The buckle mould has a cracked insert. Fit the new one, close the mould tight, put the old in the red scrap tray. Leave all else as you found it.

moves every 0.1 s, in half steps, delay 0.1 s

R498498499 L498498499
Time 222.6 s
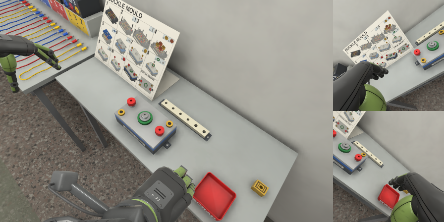C555 R498605270500600500563500577096t515488623i521606624m504606625r487607622l472604602e500600189 L415595341500600500436500423096t515512623i521394624m504394625r487393622l472396602e332580336

B503500500
B511499498
B523497497
B534496495
B543495494
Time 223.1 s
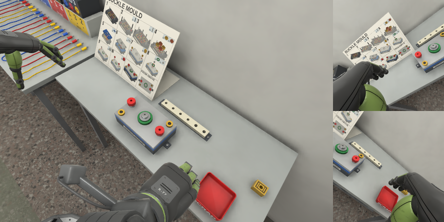C555 R504604274501600501564499577096t515488623i521606624m504606625r487607622l472604602e506600195 L422594346500600500436500423096t515512623i521394624m504394625r487393622l472396602e339580343

B550494493
B554493493
B555493493
B554493493
B551493493
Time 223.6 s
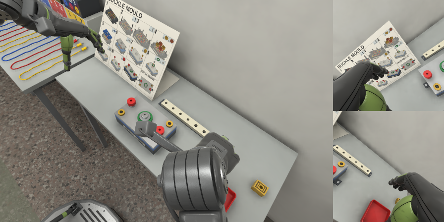C555 R528605291500600500566500575096t515488623i521606624m504606625r487607622l472604602e526600211 L447595366500600499434499425096t515512623i521394624m504394625r487393622l472396602e363580363

B545494493
B537496495
B527497496
B516498498
hold
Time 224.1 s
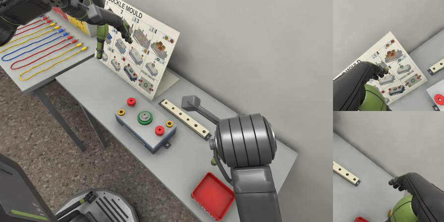C555 R542605301500600500567500574096t515488623i521606624m504606625r487607622l472604602e539600219 L463595377499600499432499426096t515512623i521394624m504394625r487393622l472396602e378580375

hold
hold
hold
hold
hold
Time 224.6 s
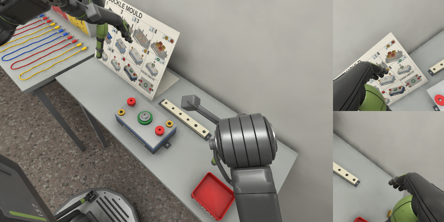C555 R542605301500600500567500574096t515488623i521606624m504606625r487607622l472604602e539600220 L463594377500600500432500426096t515512623i521394624m504394625r487393622l472396602e379580376

hold
hold
hold
hold
hold
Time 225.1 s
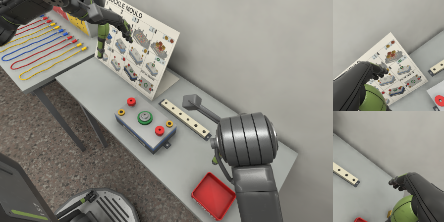C555 R542605301500600500567500574096t515488623i521606624m504606625r487607622l472604602e540600220 L463594377500600500432500426096t515512623i521394624m504394625r487393622l472396602e379580376

Lr500504501
Li501500500m501500500r500524499l501512505
Li502500500m502500500r501558481l504543504
Li502500500r502559455l507562480
Lr503537450l506549456
Lr501511468l503521458
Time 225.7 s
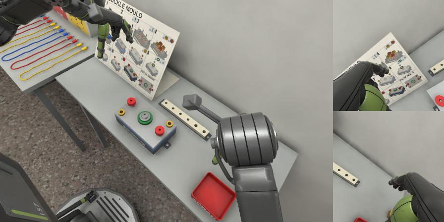C555 R542605301500600500567500574096t515488623i521606624m504606625r487607622l472604602e540600220 L463595377500600500432499426096t515512623i523395624m506394625r488450602l476440605e379580376

Lr501501489
Ll500499492
Lr500500498l500500496
Rr500497501 Lr500499496
Ri501500500m501500500r500476499l501488505 Ll500500499
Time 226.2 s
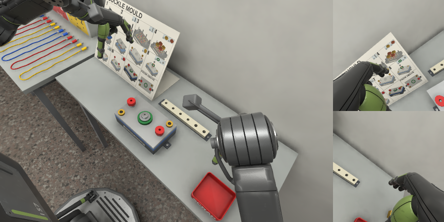C555 R542605301500600500567500574096t515488623i521606624m504606625r487607622l472604602e540600220 L463595377500600500432500426096t515512623i523394624m506394625r490461570l479461561e379580376

Ri502500500m502500500r501442481l505457504 Lr500500498
Ri502500500r502440455l507438480 Lr500500499
Rr503463450l505451456
Rl503479458
hold
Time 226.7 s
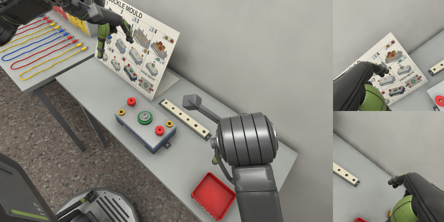C555 R542605301500600500567500574096t515488623i523606624m506606625r490540575l479538575e540600220 L463595377500600500432499426096t515512623i523394624m506394625r490460566l478461560e379580376

Rl500501492
R493500502500498500500t500508501i500489501m500492500r500501496l500500496 L499504496500502500500t500492501i501511501m500508500
R483506510500494500500t500512501i500485501m500488500l500500497 L503518490500510500500t500488501i501515501m500512500
R467514523500488500500t500513501i501487500m500488500 L506536485500518500500t500487501i500513500m500512500
R449524536500480500500t500512500i501489500m500488500r500500499 L510552478500528500500t500488500i500511500m500512500
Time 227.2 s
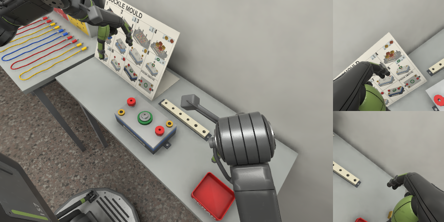C555 R540605302500600500566500575087t515495624i523595626m506599625r490540567l479539560e540600221 L463596376500600500430499428087t515505624i524405626m506401625r490460566l478461560e379581376

R435530545500474500500t500513500i500488500m500488500 L511564472500534500500t500487500i500512500m500512500
R427534549500472500500t500513500i500488500m501488500 L512568470501534498500t500487500i500512500m500512500
R425534551500470500500t500512500i500495500m501488500 L512568468501534498500t500488500i500505500m500512500
R424534553500470500500t500504500i500495500m500495500 L514568469500536500500t500496500i500505500m500505500
R424536553502470501500t500502500m500495500 L516568469500534500500t500498500m500505500
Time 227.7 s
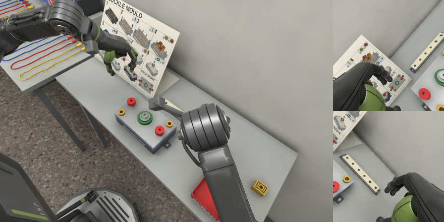C555 R522615315500600500544500590048t515516624i524578625m507579625r490540566l479539559e538606234 L467615368500600500411500455048t515484624i524422625m506421625r490460566l478461560e375593376

R426538553501470502500t500499500i500499500m500499500e485528552 L520568472500530500500t500501500i500501500m500501500
R431540550500470500500t500506499i500498499m500496499r500500499e481532551 L519564474501524498500t500494499i500502499m500504499r500500499l501500499e505528497
R441548543500472500500t500501500i500499500m500499500r500499500 L518552478501516498500t500499500i500501500m500501500r499500500l501500500e507520498
R455552532502478501500t500509499i500495500m500495499r500500499l500501499 L512532485500510500500t500491499i499505500m500505499r500500499l500500499
R470546519502484501500t500502500i500500501m500499500r500500501l501500500 L506514491t500498500i500500501m500501500r500500501l500500501
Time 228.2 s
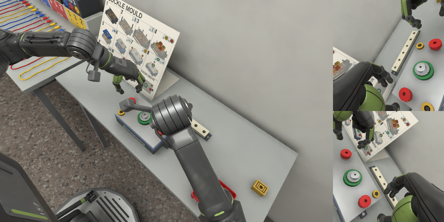C555 R504627328500600499518501598041t515519624i524575625m506575625r490540566l479539559e533614245 L472632362500600500403500476041t515481624i524425625m506425625r490460566l479461559e377600376

R485530511502490501500t500499500i500501500m500501500 L501502496t500501500i500499500m501499500
R493514504l500500501
R498502499500498500500
hold
R501498498
